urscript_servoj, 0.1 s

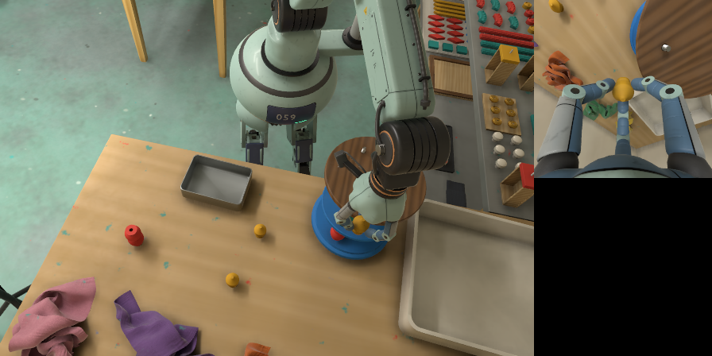R joints -3 26 81 0 66 -90, 542 32 292, -1 0 -100, -5 100 0, 27, tips 0 -21 147, 19 11 146, -18 11 146. Torso joints 291. Base. Camera 828 -226 962, -51 12 -85, 13 99 6
servoj([-0.0590, 0.4545, 1.4221, -0.0081, 1.1549, -1.5624])
rq_move(207)
set_thumb([0.000, -0.021, 0.147])
set_index([0.019, 0.011, 0.146])
set_middle([-0.018, 0.011, 0.146])
set_torso([0.291])
set_base([0.000, 0.000, 0.0000])

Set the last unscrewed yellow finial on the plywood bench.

servoj([-0.0428, 0.5327, 1.3673, -0.0034, 1.1224, -1.0918])
rq_move(233)
set_thumb([0.000, -0.012, 0.143])
set_index([0.009, 0.004, 0.141])
set_middle([-0.008, 0.005, 0.141])
